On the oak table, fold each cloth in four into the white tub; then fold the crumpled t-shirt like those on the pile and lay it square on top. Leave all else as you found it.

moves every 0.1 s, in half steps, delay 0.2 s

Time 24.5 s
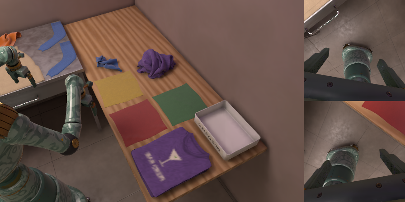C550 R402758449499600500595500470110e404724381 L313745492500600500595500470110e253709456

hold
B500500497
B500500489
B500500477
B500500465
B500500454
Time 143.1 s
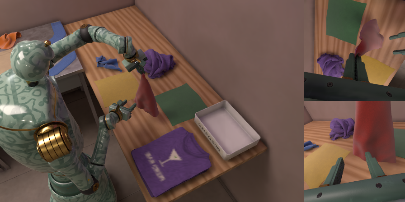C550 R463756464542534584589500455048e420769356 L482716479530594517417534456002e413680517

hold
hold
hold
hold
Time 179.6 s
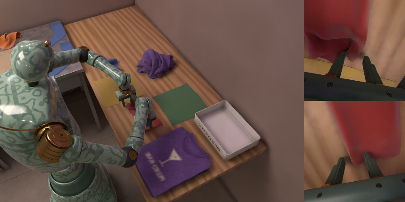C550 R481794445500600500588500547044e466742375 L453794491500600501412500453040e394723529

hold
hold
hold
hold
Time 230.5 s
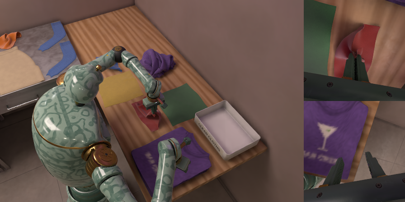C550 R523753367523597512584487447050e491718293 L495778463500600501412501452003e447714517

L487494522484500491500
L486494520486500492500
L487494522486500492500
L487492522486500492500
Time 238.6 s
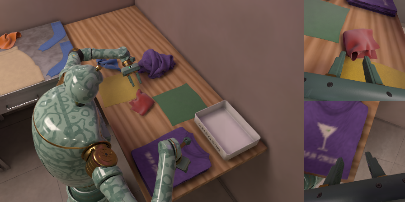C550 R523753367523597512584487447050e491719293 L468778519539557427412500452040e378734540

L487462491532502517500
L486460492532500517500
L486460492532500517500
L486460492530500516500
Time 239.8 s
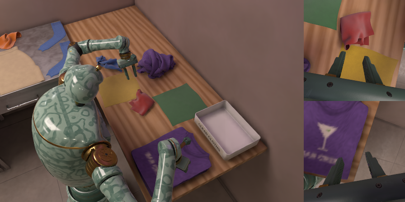C550 R523753367523597512584487447050e491719293 L462761517520591463412500452040e380724541

R471508594506500502500 L487494515503500502500
R471506594506500502500 L488492514
R468506590506500502500 L488490511502500501500
R470506589506500502503 L489492512503500502500
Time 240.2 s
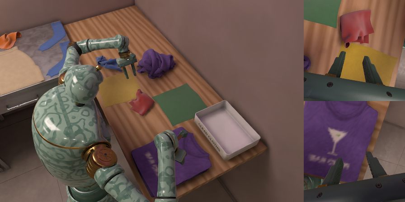C550 R519754379522597515584489446053e502725303 L460761519519591464412500452040e378723541

R471506590507502505500 L488494514
R471506590507502505500e542514593 L488494514503500502500
R471506590508500503500 L488492514
R470506589506500502503 L489492512504500501500
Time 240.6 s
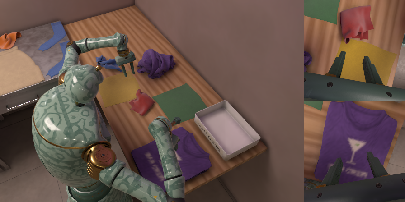C550 R513756398520596518583493445056e514729322 L458759522518592466412499452040e377722541

R470506589506500502500 L489492512
R470506591508500503500e515514594 L488492514503500502500
R470506591508500503500e508518593 L488492514503500502500
R471508590506500502500e502516592 L488492511503500502500
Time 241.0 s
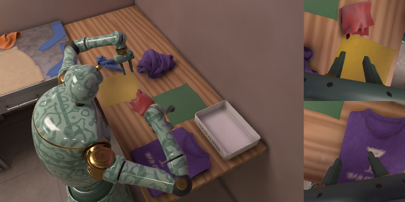C550 R507757417519596521583496445059e521730342 L456758525517593468412500452040e375721541

R469514586504500501500e495516587 L489494509
R470522581504500501503e489522582 L489496509503500502500
R470526581e484524582 L490496508
R470526581e479524583 L490496508503500502500
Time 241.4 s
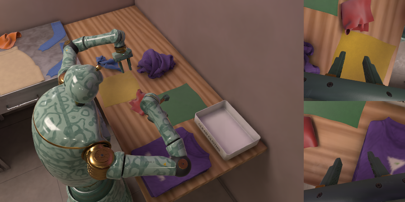C550 R500760436517595524583499444059e522732362 L453756527516594470412500452040e374720541

R469524583e473524581 L491494509504500501500
R467524582e467524579 L490494508504500501500
R468526580e463524574 L490494508503500502500
R470526581500500500503e458526571 L490496508503500502500
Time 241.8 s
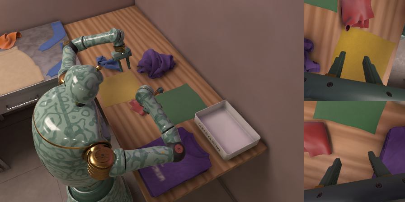C550 R494765453517595525583500444062e517737380 L452756529515595472412500452040e373720540

R473526581 L490496508503500502500
R471526580 L490496508503500502500
R470526581 L491494506503500502500
R472524575 L493494507503500502500
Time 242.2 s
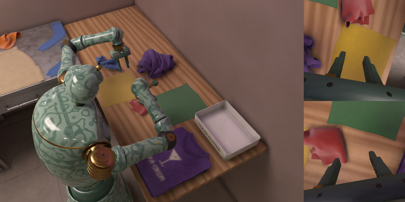C550 R487770471517595524583499444065e509741396 L450755531513596475412500452040e372719540

R482516546e464516534 L494496505
R493506517
hold
hold
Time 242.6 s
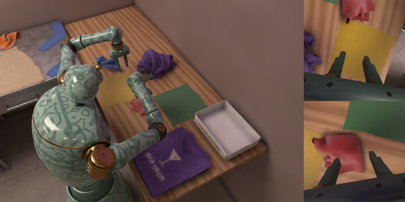C550 R482775485517595524583499444065e499743408 L448754533512596477412499452040e372719540

hold
hold
R501500498
hold
R501498498
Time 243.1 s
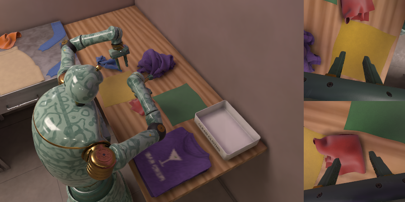C550 R482775486517595525583500444065e498744408 L448754533512597477412499452040e371719540

R501498498
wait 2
R503514500
R504528501
R506536499
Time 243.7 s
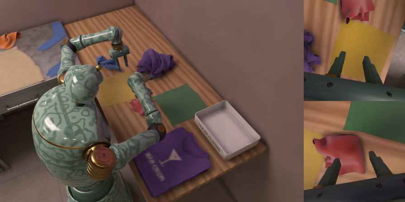C550 R482775485517595525583500444065e498744407 L448754533512597477412499452040e371719540

R504536498
R506534499
R504534501
R503530500
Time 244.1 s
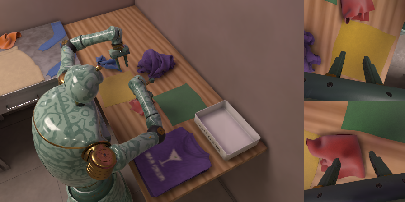C550 R483782486517595525583500444065e498748406 L448754533512597477412499452040e372719540

R500526497
R498524499
R498526499
R498524499
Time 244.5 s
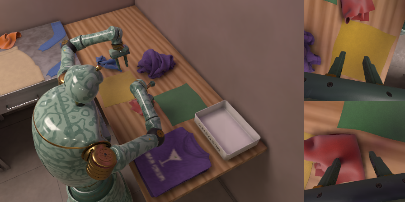C550 R484789486517595525583500444065e497752405 L448754533512597477412499452040e372719540

R500522500
R500514500
hold
hold
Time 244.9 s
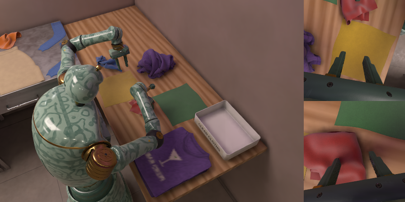C550 R483794486517595525583500444065e496754404 L448754533512597477412499452040e372719540

hold
R501500498500500500486
hold
hold
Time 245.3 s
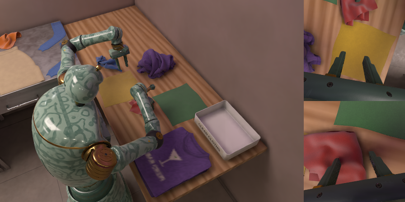C550 R483794486517595525583500444065e495755404 L448754533512597477412499452040e372719540

hold
R500500500500500500488
hold
hold
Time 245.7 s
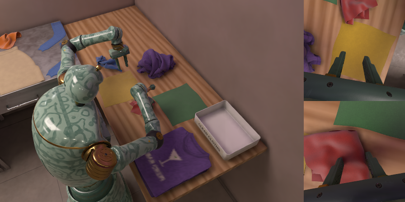C550 R484794486517595526583500444039e495755404 L448754533512597477412499452040e371719540

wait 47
R498500499500500500490
R498500499500500500490
R500500500501500498496
hold
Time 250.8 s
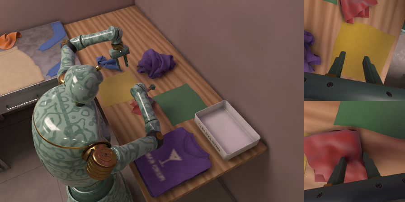C550 R483794486517595526583501444029e495755404 L448754533512597477412499452040e372719540

hold
hold
R501500498498500499490
R500500497498500499490
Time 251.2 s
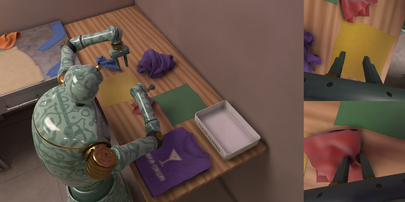C550 R483794486517595526583500444025e495755403 L448754533512597477412499452040e372719540

R498500499500500500497
hold
hold
hold
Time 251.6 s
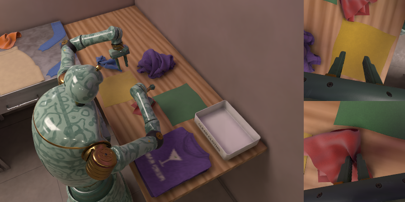C550 R483794486517595526583500444012e495755404 L448754533512597477412499452040e371719540

R500500500500500500494
R500500500500500500494
R500500500500500500495
hold
hold
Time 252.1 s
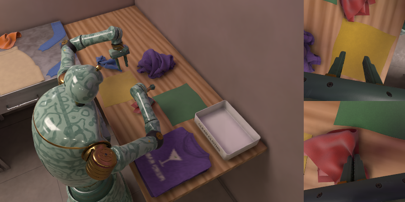C550 R484794486517595526583500444003e495755404 L448754533512597477412499452040e372719540

hold
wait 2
R498498499500500500512
R498496499500500500528
R500494500
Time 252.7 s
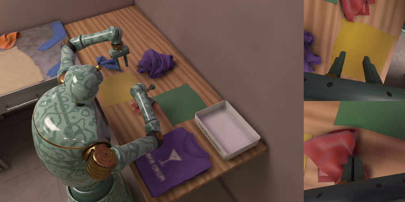C550 R484794486517595526583500444002e495755404 L448754533512597477412499452040e372719540

R500494500500500500515
R497494500
R496492502500500500514
R495492504
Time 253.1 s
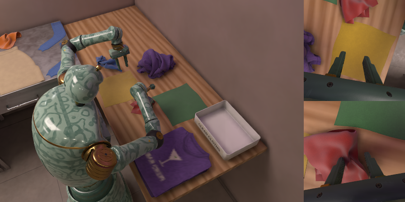C550 R484794486517595526583500444045e496754404 L448754533512597477412499452040e371719540

R493492503500500500516
R493492503
R495494504
R497502500
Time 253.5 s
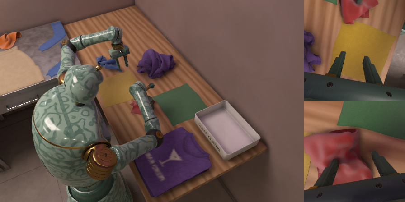C550 R482792486517595525583500444075e495754405 L448754533512597477412499452040e371719540

R498510499
R498514499
R500514500
R500514500
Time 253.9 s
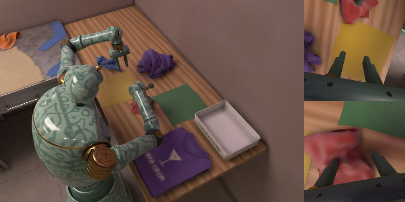C550 R482793487517595525583500444075e495754405 L448754533512597477412499452040e372719540

R498514499
hold
hold
R501506498
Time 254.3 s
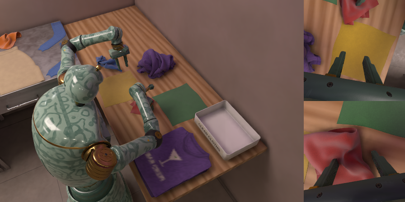C550 R482795487517595526583500444075e494755405 L448754532512597477412499452040e372719540

hold
R501506498498500499490
hold
R501506498
hold
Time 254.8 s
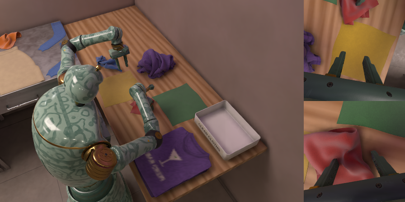C550 R482795487516595526583501444065e494755404 L448754533512597477412499452040e371719540

R501506498498500499491
hold
hold
hold
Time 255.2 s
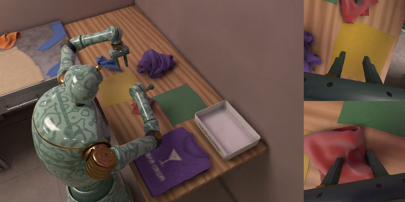C550 R481795487516595526583501444057e494755404 L448754533512597477412499452040e371719540

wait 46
R502506497497500498490
hold
hold
hold
R504506498500500497490
hold
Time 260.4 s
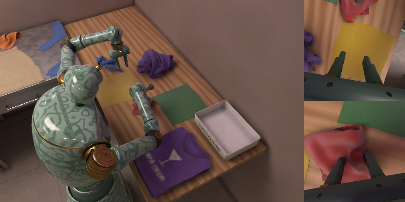C550 R481795487516595526583501444047e494755405 L448754533512597477412499452040e371719540

R504506498498500499500
R503506500498500499490
hold
hold
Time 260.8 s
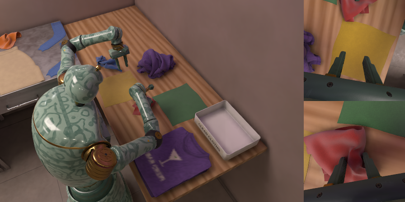C550 R481795487516595526583501445037e494755404 L448754533512597477412499452040e371719540

hold
R502506497498500499490
hold
hold
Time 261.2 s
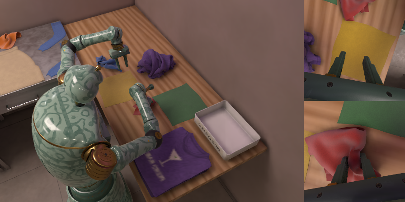C550 R481795487516595526583501445018e494755405 L448754532512597477412499452040e372719540

hold
R503506500498500499491
hold
hold
hold
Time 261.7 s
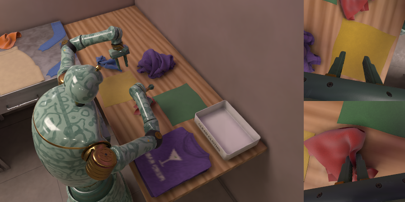C550 R482795487517595526583501445010e494755405 L448754532512597477412499452040e372719540

R501506498500502500495
R501506498500502500495
hold
hold
hold
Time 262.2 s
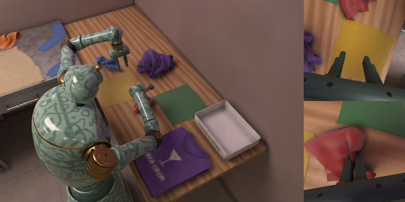C550 R482795487517595526583500444006e494755405 L448754532512597477412499452040e372719540

R500506500500500500490
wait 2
R500506500499500502510
R500504500497500500505
hold
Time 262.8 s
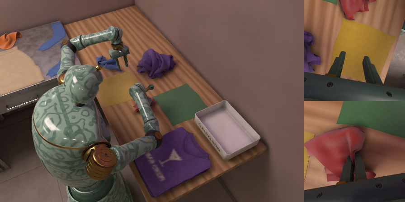C550 R482795487517595526583500444005e494755405 L448754532512597477412499452040e372719540

R500504500500500500497
hold
R501504498500500500503
R501504498500500500513
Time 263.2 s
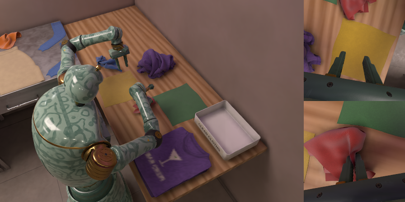C550 R482795487517595526583500445007e494755405 L448754533512597477412499452040e371719540

hold
R498502499
hold
R498502499500500500510
hold
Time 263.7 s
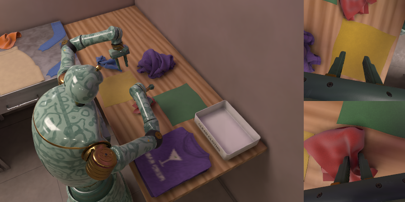C550 R482795487517595526583501445020e494755405 L448754533512597477412499452040e372719540

hold
hold
R500500500498500499540
hold
hold
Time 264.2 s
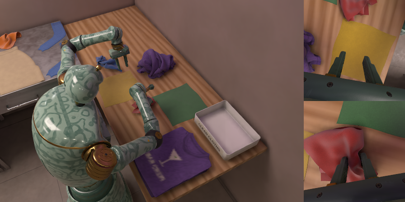C550 R482795487517595526583501445030e494755404 L448754533512597477412499452040e372719540

R498500499
R498488499
R498470499
R500452500
